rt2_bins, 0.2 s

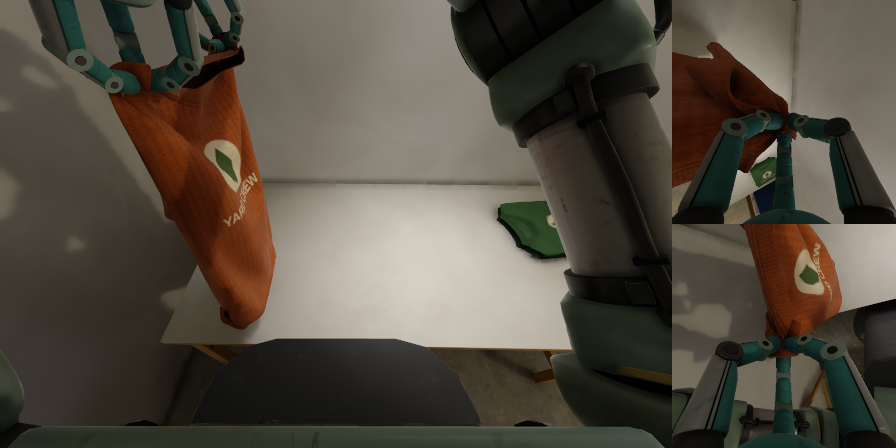R 360 192 1470, 30 47 -83, -74 -44 -51, 5, tips 0 -12 145, 8 3 142, -10 5 143. L 587 193 1460, 50 0 -86, 75 50 43, 3, tips 0 10 144, 8 -4 143, -7 -4 143. Base. Head 0 48. Camera 106 2 1539, 67 0 -75, 0 -100 0

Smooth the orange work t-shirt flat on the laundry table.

0 128 128 128 128 128 128 242 128 128 128 128 128 128 128 128 128 128 128 128 128 128 128 238 128 128 128 128 128 128 128 128 128 128 128 128 128 128
